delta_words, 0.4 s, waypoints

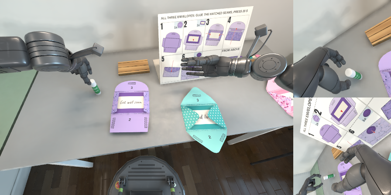R 151 306 347, -100 0 0, 0 65 76, 62, tips 13 5 126, 21 81 126, 4 83 126, -16 136 106, -36 119 90. L -237 371 331, 0 100 0, 31 0 -95, 42, tips 15 -19 124, 23 -75 125, 7 -75 125, -10 -40 66, -21 -39 60. Base. Head 0 49. Camera 494, 0 85 53, 100 0 0

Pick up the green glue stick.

R right 0 close 15t502511499i500497500m500495500r500500500l500500500 L down 38 away 6 ccw 1 close 1t500500500i500499500m500500500r500500500l500500499 B500500500
